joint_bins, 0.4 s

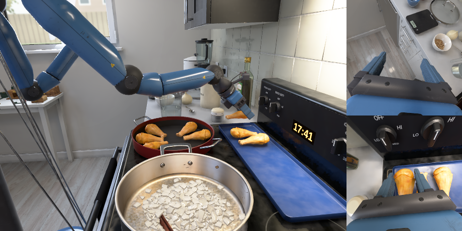R joints 26 33 61 -10 -53 -165, 690 -552 85, 53 -41 -74, -62 -79 0, 53. L joints -5 4 132 -9 -94 -170, 536 213 219, 66 10 -75, 16 -99 0, 94. Torso joints 801. Base. Camera -132 -892 388, 69 63 -34, 67 -75 -3

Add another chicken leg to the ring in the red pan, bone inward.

128 128 130 128 126 128 132 128 128 129 128 128 128 255 128 128 128 128
